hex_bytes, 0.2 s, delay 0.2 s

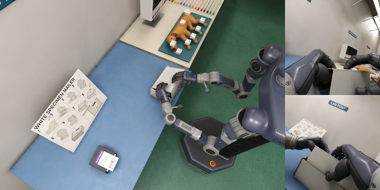R 229 1001 636, -68 74 -2, -72 -66 21, 51, tips 14 15 124, 21 81 125, 3 80 125, -13 80 121, -28 82 109. L 160 998 629, 30 25 92, 70 59 -39, 4, tips 5 -33 123, 19 -46 121, 4 -57 125, -12 -65 122, -25 -69 109. Base. Camera 1923, 0 88 48, 100 0 0

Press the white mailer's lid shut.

80080080080080080085C8008008008008008008047F2805800800800800800800800800800800800800E0C80482B7F97FC7D28007FC7DA7FE7FF7DE8008037E0800800800800
